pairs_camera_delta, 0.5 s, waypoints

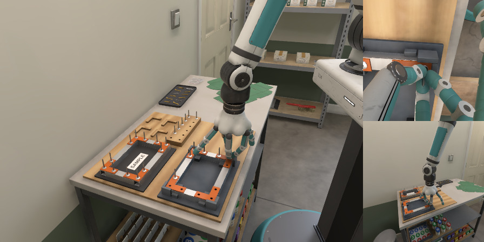R 150 98 825, 3 87 50, 28 47 -84, 0, tips 0 -7 146, 89 -29 145, 5 6 147, -5 5 147, -100 -33 140. Base. Camera 560, -3 -87 -50

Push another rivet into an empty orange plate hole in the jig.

position x=+0 y=+2 z=+1 rotation rx=-0.1 ry=+0.0 rz=+0.0 thumb thumb_x=+0 thumb_y=+5 thumb_z=-3 index index_x=+0 index_y=+0 index_z=+0 middle middle_x=-5 middle_y=-6 middle_z=-4 ring ring_x=+3 ring_y=-5 ring_z=-4 little little_x=+0 little_y=+0 little_z=+0 | base forward=+0 left=+0 turn_left=+0.0
